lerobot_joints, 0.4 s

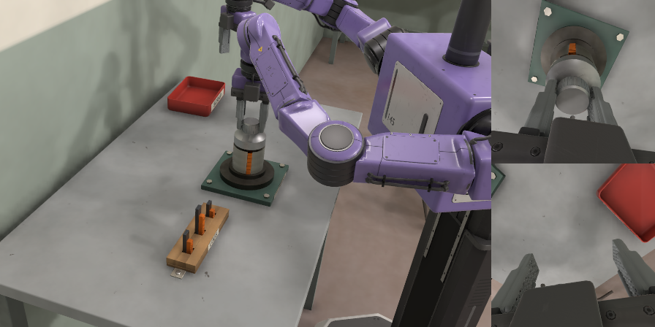R joints 147 90 54 110 -28 -140 49, 403 -448 208, 0 0 -100, 44 -90 -1, 94. L joints 82 -14 110 72 -52 -139 -157, 415 -165 153, 0 0 -100, 93 -38 0, 40. Torso joints 728. Base. Camera 674 861 722, -20 -82 -54, -98 19 7
{"right_j1.pos": 146.7, "right_j2.pos": 89.6, "right_j3.pos": 53.5, "right_j4.pos": 109.7, "right_j5.pos": -28.3, "right_j6.pos": -140.1, "right_j7.pos": 49.2, "right_grip.pos": 100, "left_j1.pos": 81.8, "left_j2.pos": -14.2, "left_j3.pos": 110.2, "left_j4.pos": 71.8, "left_j5.pos": -52.0, "left_j6.pos": -138.7, "left_j7.pos": -157.1, "left_grip.pos": 43, "t1.pos": 727.8, "forward.pos": 0.0, "left.pos": 0.0, "turn_left.pos": 0.0}

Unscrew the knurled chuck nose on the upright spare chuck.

{"right_j1.pos": 146.7, "right_j2.pos": 89.6, "right_j3.pos": 53.5, "right_j4.pos": 109.6, "right_j5.pos": -28.2, "right_j6.pos": -140.1, "right_j7.pos": 49.1, "right_grip.pos": 100, "left_j1.pos": 85.5, "left_j2.pos": -13.1, "left_j3.pos": 106.4, "left_j4.pos": 71.7, "left_j5.pos": -50.9, "left_j6.pos": -132.8, "left_j7.pos": -134.6, "left_grip.pos": 0, "t1.pos": 727.5, "forward.pos": 0.0, "left.pos": 0.0, "turn_left.pos": 0.0}
